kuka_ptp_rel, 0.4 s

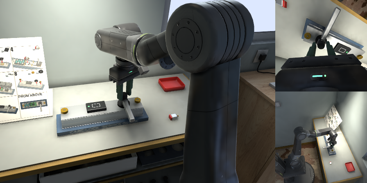R joints -15 29 74 0 77 166, 561 72 120, 0 0 -100, -49 87 0, 35. Torso joints 333. Base. Camera -51 255 587, 76 -29 -58, -31 -95 7

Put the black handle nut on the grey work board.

PTP_REL {A1 0.00, A2 0.16, A3 -0.27, A4 0.01, A5 0.19, A6 0.27}
GRIP(0.0)
